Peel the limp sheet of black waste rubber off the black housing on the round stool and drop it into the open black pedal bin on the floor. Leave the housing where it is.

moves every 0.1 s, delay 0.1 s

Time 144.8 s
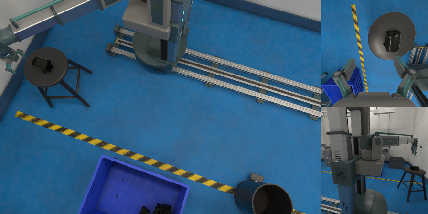C575 R302784390490600501534503594096e328729403

hold
R501502503500499502500
R502505507500496506500
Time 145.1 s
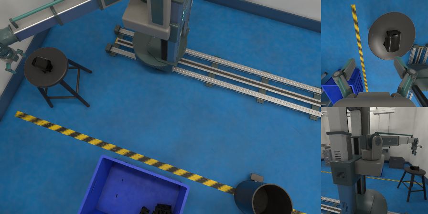C575 R301784390490600501534503594096e328729403

R504510513501493510500
R506514517501491514493
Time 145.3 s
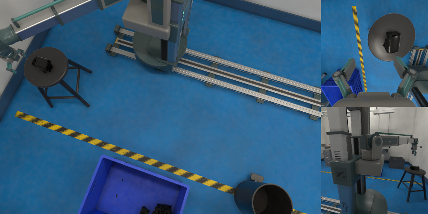C575 R302785392487599500531504595096e330729404

R507518520501489517500
R508520522501488519485
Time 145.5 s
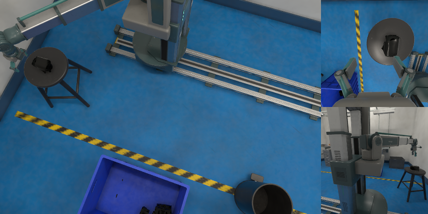C575 R303787395479598500526505596090e334732406

R508522523501488520500
R508522523501488520481
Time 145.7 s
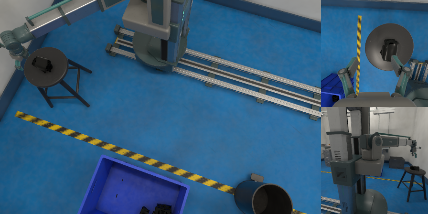C575 R304791398468595499518507598079e342736411

R508524521501487521500
R507524520501487521482
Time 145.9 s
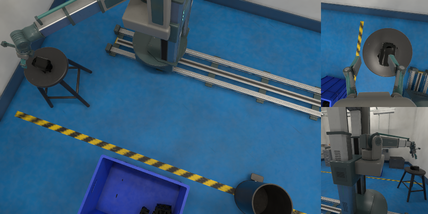C575 R305795402458591497510508599067e349741416

R507525518502487521500
R506526517502487520480
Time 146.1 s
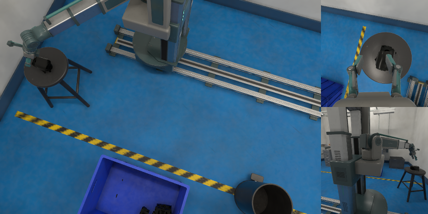C575 R306799405447585494502508600055e356747421

R505527515501487520500
R504528514501487520490
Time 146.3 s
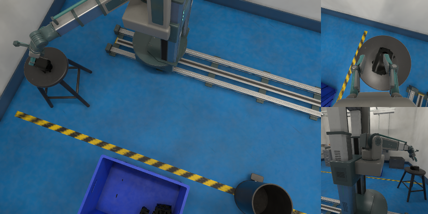C575 R307803408438578490493507600043e362754425

R504528511501488519500
R503526507501489518500
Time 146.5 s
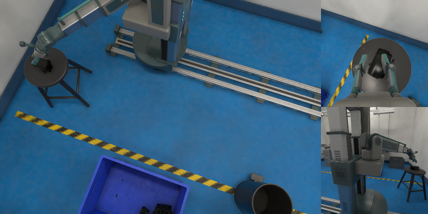C575 R308808410431571486485505599038e367761430

R502523504501491515500
R501518502501493512500
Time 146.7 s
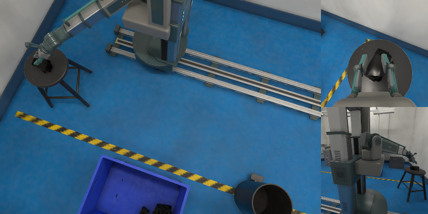C575 R308813412425563482478503598038e371769433

R501513501500495507500
R501507500500497504500
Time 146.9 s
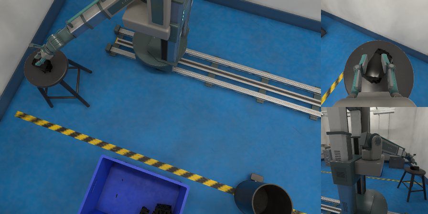C575 R308815412421558479475500597038e374774435

hold
hold
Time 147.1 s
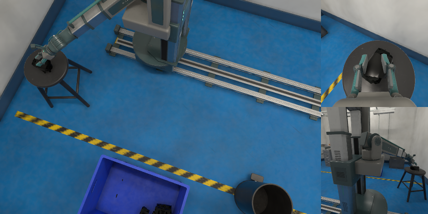C575 R309817412421556478473500596038e375777436

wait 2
R499501501
R499503502
R498504504
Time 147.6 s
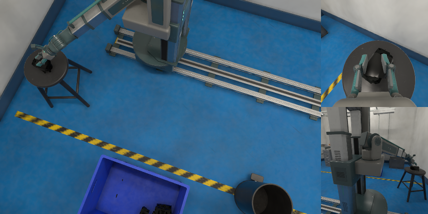C575 R309817412420556477473500596038e375777436

R498505504
R499506504
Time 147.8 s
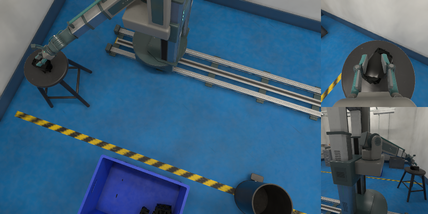C575 R308817412420556477473500596038e374778437

R499507502
R500508501
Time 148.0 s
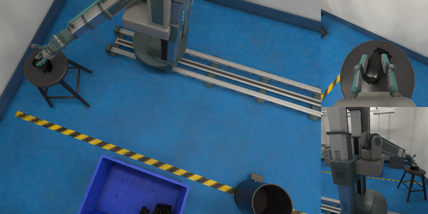C575 R308818413420556477473500596038e374779437

R500508500
R500508500
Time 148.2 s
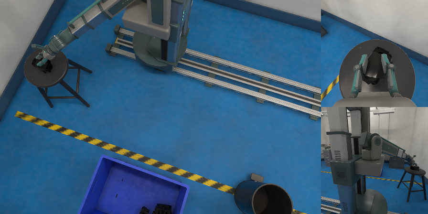C575 R308820413420556477473500596038e374780437

R500507500
R500500500
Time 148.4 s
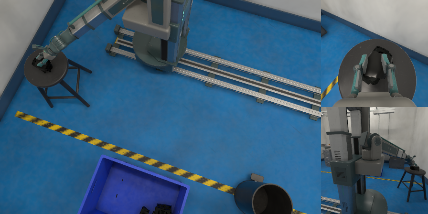C575 R308820413420556477473500596038e374781437

hold
hold
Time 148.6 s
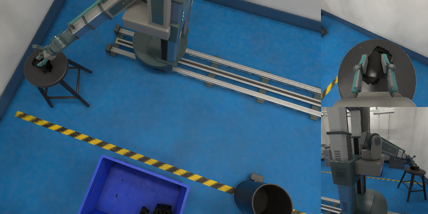C575 R308820413420556477472500596038e374781437

hold
hold
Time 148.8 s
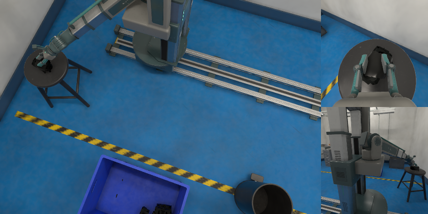C575 R308820413420556478473500596038e374780437

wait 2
R500501500
hold
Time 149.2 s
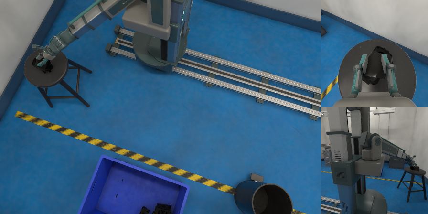C575 R308820413420556478473500596038e374780437

hold
R500501500500500499490
R500502500500500499490
R500502501500500498490
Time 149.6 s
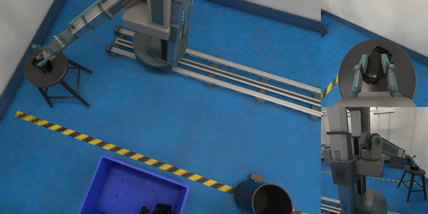C575 R308820413421556478473500596038e374780437

R500501500500500498490
R500502499500500497490
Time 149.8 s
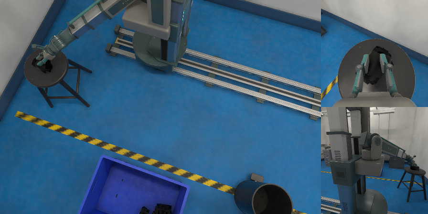C575 R308820414421557478473500596030e374780438

R500502499500500497490
R500502499500500497490
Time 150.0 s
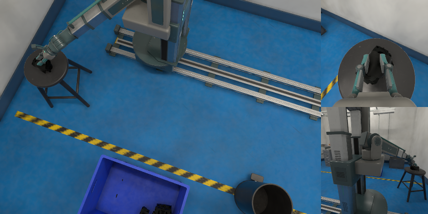C575 R308820414422558478473500596027e374780438

R501502499501500498490
R501502499501500498490
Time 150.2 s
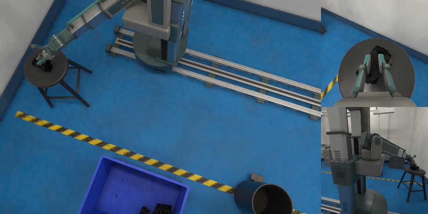C575 R308820414422559478473500596019e373779437

R501502499501500497492
R500502499500500497494
